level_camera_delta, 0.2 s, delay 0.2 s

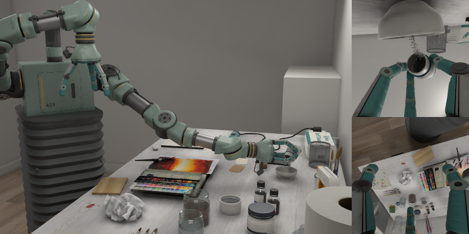R -288 179 1263, 0 100 0, 89 0 45, 142, tips 0 -82 147, 71 41 147, -71 41 147. L 440 454 1424, 99 12 8, -12 41 90, 34, tips 0 53 147, 9 -4 147, -10 -6 147. Camera 552, 0 21 98, 100 1 0

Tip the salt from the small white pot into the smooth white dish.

R500500500500500500500 L494497491532507493485t500489499i500502500m501510497
